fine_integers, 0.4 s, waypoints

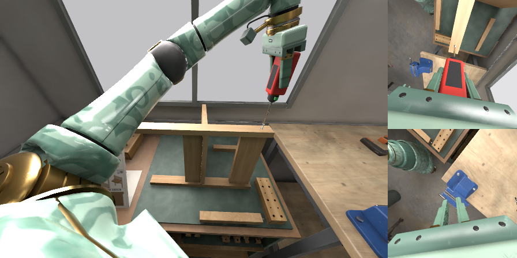R 552 -319 424, -9 0 -100, 100 -1 -9, 18. L 564 92 522, 12 -29 -95, 81 58 -8, 42. Base. Head 38 39. Camera 121 53 647, 61 48 -63, 62 -79 0
55214,-31896,42359,-21815,-21659,978,1840,56367,9219,52169,12995,25760,-3069,4177,0,0,0,6661,6838

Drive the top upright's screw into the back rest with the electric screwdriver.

55395,-31886,42297,-21811,-21648,980,1840,56462,9080,50761,13134,25954,-3209,3187,-5,3,2,6659,6838
